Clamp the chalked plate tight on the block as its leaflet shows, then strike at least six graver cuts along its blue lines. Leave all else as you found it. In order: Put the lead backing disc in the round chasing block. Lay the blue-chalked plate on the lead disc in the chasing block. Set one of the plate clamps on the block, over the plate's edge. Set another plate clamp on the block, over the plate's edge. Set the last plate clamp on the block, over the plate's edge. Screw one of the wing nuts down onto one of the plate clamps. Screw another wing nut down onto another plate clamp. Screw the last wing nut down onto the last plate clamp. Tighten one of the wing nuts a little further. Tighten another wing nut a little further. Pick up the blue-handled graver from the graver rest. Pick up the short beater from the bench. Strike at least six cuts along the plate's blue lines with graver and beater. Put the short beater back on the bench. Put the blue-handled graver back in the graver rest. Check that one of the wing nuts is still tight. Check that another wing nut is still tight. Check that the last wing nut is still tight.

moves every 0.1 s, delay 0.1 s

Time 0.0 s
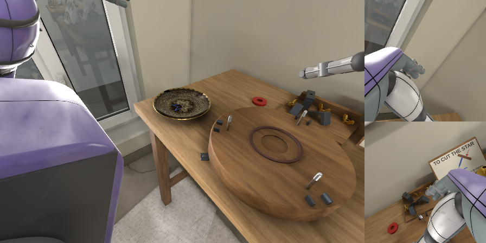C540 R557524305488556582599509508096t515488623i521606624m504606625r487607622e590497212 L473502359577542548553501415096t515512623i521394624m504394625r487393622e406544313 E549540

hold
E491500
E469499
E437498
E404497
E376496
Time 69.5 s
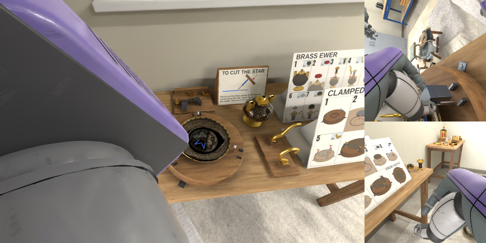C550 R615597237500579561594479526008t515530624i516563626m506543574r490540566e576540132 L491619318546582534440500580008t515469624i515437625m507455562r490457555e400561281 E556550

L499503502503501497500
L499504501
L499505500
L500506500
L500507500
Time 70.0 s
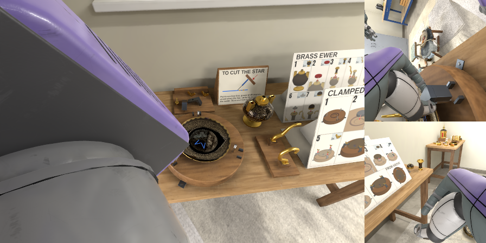C550 R615597237500579561594479526008t515530624i516563626m506543574r490540566e576540132 L490621319549580536441500581008t515469624i515437625m507455562r490457555e400562279 E556550

L500508500
L499510500
L499508500
L500506500
L500504500
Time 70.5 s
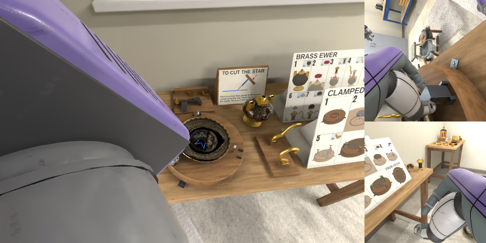C550 R615597237500579561594479526008t515530624i516563626m506543574r490540566e576540132 L491625319549580536441500581008t515468624i515437625m507455562r490457555e401564279 E556550

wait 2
Lt503470487i506529487
Lt501489497i502510497
Lt500501500i500499500
Lt500501500i500499500
L500500500t500502500i500499500
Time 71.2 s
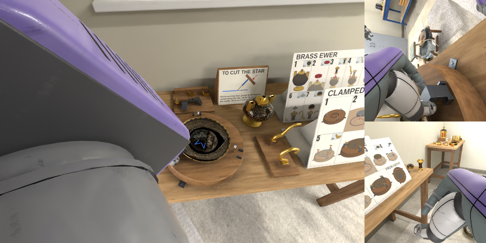C550 R615597237500579561594479526008t515530624i516563626m506543574r490540566e576540132 L491626319549580536441500581010t515470624i515434625m507455562r490457555e401565279 E556550

Lt500502500i500499500
Lt500506500i500495500m500500502r500501502
Lt500508500i500492500m500501506r500501505
Lt500506500i500495500m499501508r500501505
Lt500502500i500499500m499501507r500501505
L500498500m500500505r500501505
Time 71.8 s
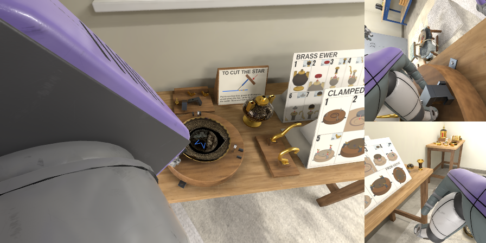C550 R615597237500579561594479526008t515530624i516563626m506543574r490540566e576540132 L491626319549580536441500581022t515478624i515427625m507456568r490458560e401565279 E556550

L500489500m500500502r500501504
L500478500500499500500i500501500m500500502r500501503
L501475503498495502500m500500502
L503478507496491504500
L505486514494487506500
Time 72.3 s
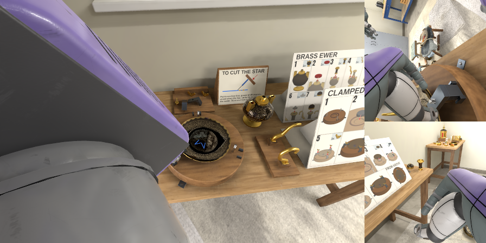C550 R615597237500579561594479526008t515530624i516563626m506543574r490540566e576540132 L491618320546581537438500579021t515478624i515428625m506457573r490460566e400562279 E556550

L506493520493485506500
L507497524493484506500
L507499524493484506500
L507501524492484506500
L507501524492484505500
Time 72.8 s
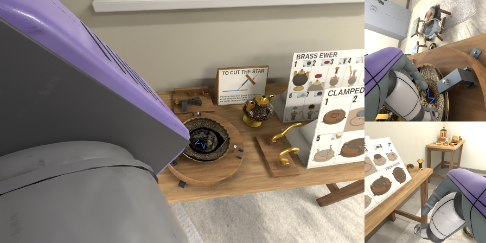C550 R615597237500579561594479526008t515530624i516563626m506543574r490540566e576540132 L493614330527589536419500559021t515478624i515428625m506457574r490460566e402561290 E556550

L507501525492484505500
L507501524491484504500
L506501524491484503500e510496523
L506501524491485503500e510496522
L506501524491485502500
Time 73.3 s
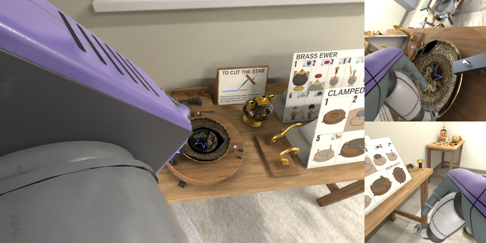C550 R615597237500579561594479526008t515530624i516563626m506543574r490540566e576540132 L496616343509596526406500533021t515478624i515428625m506457574r490460566e407561303 E556550

L506501524491484502500
L506500525491484501500
L506500525490484501500
L505501525490484500500
L505501525491484500500
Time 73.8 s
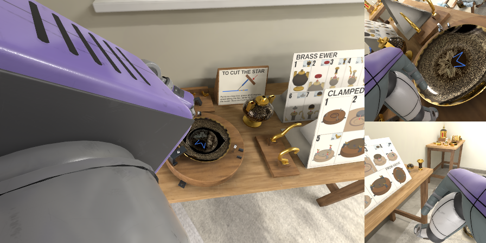C550 R615597237500579561594479526008t515530624i516563626m506543574r490540566e576540132 L499616356501600509400500504021t515478624i515428625m506457574r490460566e414560314 E556550

L505501524491485499500
L505500524491485498500
L504500525491485498500
L505500525491484497500
L505501525491484497500
